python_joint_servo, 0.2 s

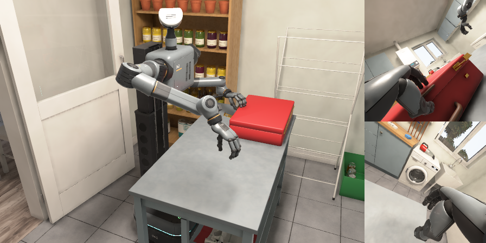R joints 74 101 -95 122 53 -42 69, 561 -385 1037, 0 0 -100, 98 -19 0, 57, tips 17 10 124, 27 83 125, 6 83 125, -16 83 121. L joints -42 13 32 121 113 -58 -85, 338 372 905, 64 -31 -70, -63 32 -71, 43, tips 17 -19 123, 26 -78 125, 6 -80 125, -15 -76 121. Torso joints 724. Base. Camera 974 -1480 1748, -45 78 -44, 87 50 -2
right.servo_j([1.294, 1.770, -1.652, 2.125, 0.930, -0.738, 1.210])
right.gripper.move(0.057)
right.move_thumb(0.017, 0.010, 0.124)
right.move_index(0.027, 0.083, 0.125)
right.move_middle(0.006, 0.083, 0.125)
right.move_ring(-0.016, 0.083, 0.121)
left.servo_j([-0.742, 0.223, 0.558, 2.107, 1.980, -1.011, -1.478])
left.gripper.move(0.043)
left.move_thumb(0.017, -0.019, 0.123)
left.move_index(0.026, -0.078, 0.125)
left.move_middle(0.006, -0.080, 0.125)
left.move_ring(-0.015, -0.076, 0.121)
torso.move(0.724)
base.move(0.000, 0.000, 0.000)

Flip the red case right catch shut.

right.servo_j([1.296, 1.766, -1.650, 2.123, 0.934, -0.742, 1.208])
right.move_index(0.027, 0.084, 0.125)
right.move_ring(-0.016, 0.084, 0.121)
left.servo_j([-0.738, 0.230, 0.547, 2.097, 1.962, -1.005, -1.470])
left.gripper.move(0.028)
left.move_index(0.026, -0.073, 0.124)
left.move_middle(0.006, -0.071, 0.124)
left.move_ring(-0.015, -0.074, 0.121)
